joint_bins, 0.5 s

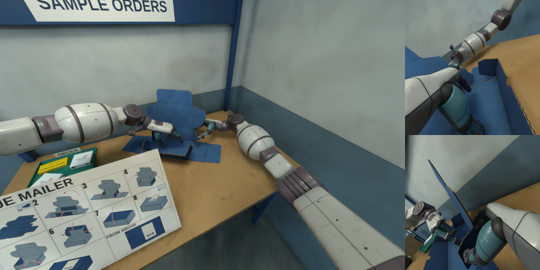R joints 82 15 -45 51 117 -69 -4, 837 75 61, -60 74 -30, 78 62 -3, 60, tips 22 21 153, 30 109 154, 6 94 154. L joints 110 53 -100 84 136 -46 -73, 776 208 36, 5 -22 -97, -20 95 -23, 62, tips 21 -2 153, 21 -114 155, 9 -54 93. Torso joints 425. Base. Head 3 40. Camera 223 3 568, 77 4 -64, 5 -100 0

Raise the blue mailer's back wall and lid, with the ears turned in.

108 152 118 191 104 202 186 122 128 130 128 128 128 128 128 128 128 128 128 128 128 128 128 128 141 128 129 128 128 128 128 128 128 128 128 128 128 128 128 128
